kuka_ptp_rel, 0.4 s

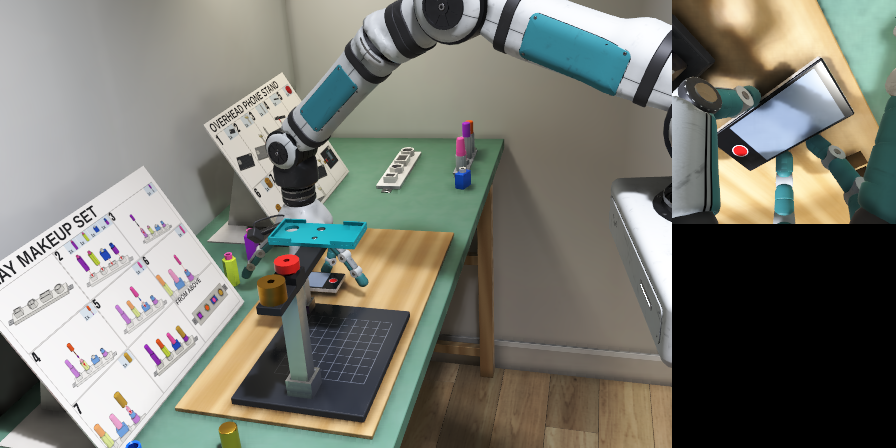R joints 27 62 70 -2 48 73, 643 -310 30, -1 -2 -100, -16 -99 2, 56, tips 0 -46 146, 112 -36 129, 18 25 148, -18 26 148, -111 -36 129. Torso joints 684. Base. Camera 343 847 670, 19 -89 -42, -98 -16 -10

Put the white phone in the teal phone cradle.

PTP_REL {A1 0.04, A2 -0.53, A3 0.23, A4 0.01, A5 0.30, A6 -0.05}
GRIP(41.3)
SET_thumb({thumb_x 0.0, thumb_y 3.3, thumb_z -0.1})
SET_middle({middle_x -0.8, middle_y -2.2, middle_z -0.9})
